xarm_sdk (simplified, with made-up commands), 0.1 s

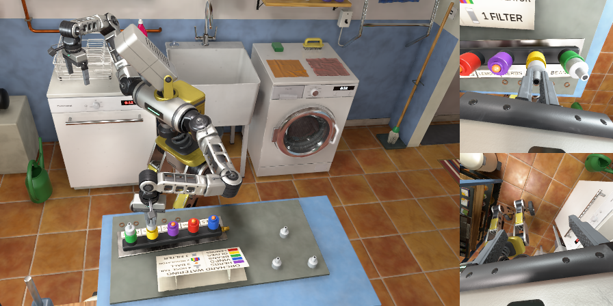R 251 -316 418, 0 0 -100, 0 -100 0, 110. L 412 325 154, 0 0 -100, 67 -74 0, 13. Base. Camera 991 1098 1316, -60 -46 -65, -66 75 8
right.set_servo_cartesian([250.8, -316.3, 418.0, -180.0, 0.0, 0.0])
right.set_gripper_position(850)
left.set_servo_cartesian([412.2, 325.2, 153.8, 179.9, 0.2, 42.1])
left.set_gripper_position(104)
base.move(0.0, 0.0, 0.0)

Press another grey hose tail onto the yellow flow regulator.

left.set_servo_cartesian([411.4, 324.7, 143.8, 179.9, 0.2, 42.1])
left.set_gripper_position(3)
